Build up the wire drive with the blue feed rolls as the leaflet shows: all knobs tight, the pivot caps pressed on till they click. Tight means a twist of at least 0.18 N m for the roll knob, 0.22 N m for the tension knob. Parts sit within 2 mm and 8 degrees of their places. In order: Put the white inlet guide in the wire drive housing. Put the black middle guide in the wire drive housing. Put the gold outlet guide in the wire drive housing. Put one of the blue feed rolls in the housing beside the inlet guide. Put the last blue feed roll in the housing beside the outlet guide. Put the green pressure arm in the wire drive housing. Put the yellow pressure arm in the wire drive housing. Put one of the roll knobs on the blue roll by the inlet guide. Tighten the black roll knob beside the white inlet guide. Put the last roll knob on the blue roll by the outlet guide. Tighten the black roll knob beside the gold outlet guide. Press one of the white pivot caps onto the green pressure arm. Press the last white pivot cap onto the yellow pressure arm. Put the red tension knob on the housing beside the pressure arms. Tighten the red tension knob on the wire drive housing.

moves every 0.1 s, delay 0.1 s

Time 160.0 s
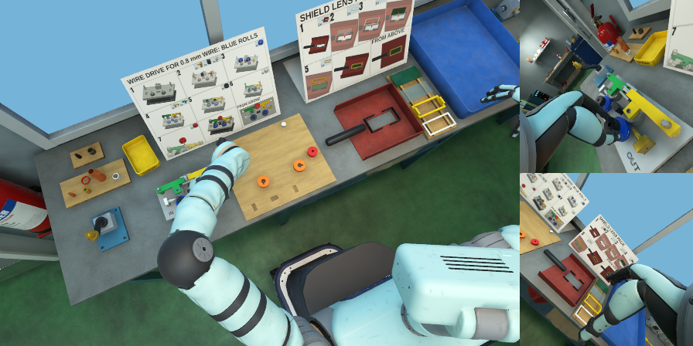C572 R631658339500600500458500591080t513490603i518589604m503589605e692662294 L456718310501600500591499541011t512477605i512443605m506464562e467633259

Lt502481494i503516495
L499498498500505500500m500500497
L499498498501525500500m500500497
L499499498501544500500t502483494
L499499498501552500500m500500497
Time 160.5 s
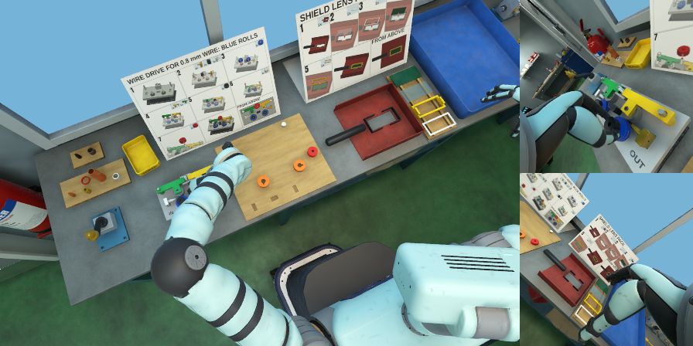C572 R632658339500600500458500591080t513490603i518589604m503589605e692662294 L456718310500600500599500517009t513475604i513444605m506464558e464633256

L499499499500554500500
L499499500500555500500
L499499499501555499500m500500498
L499498499501555499500e483517455
L500499499501554499500
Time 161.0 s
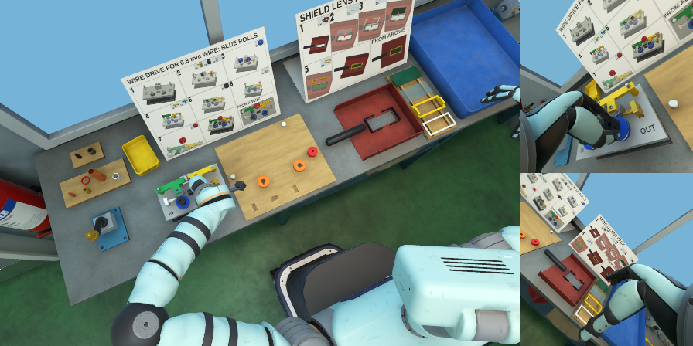C572 R631658339500600500458500591080t513490603i518589604m503589605e692662294 L456718310501600499566499425009t513475604i513444605m506463555e448641231

L500499499501549499500m500499499
L500499499501545499500
L500499500501544500500e493518493
L500499500501543500500e491526498
L499499499501544499500
